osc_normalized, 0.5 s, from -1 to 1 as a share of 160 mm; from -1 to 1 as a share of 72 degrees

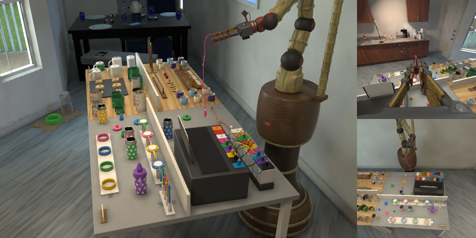R 571 -107 628, 76 -59 -28, -60 -80 3, 11. Base. Camera 1839 1162 1102, -55 -69 -47, -78 63 -1

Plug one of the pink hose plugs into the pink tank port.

[0.529, 0.466, -0.114, -0.034, -0.052, 0.114, 0.99, 0.000, 0.000, 0.000]
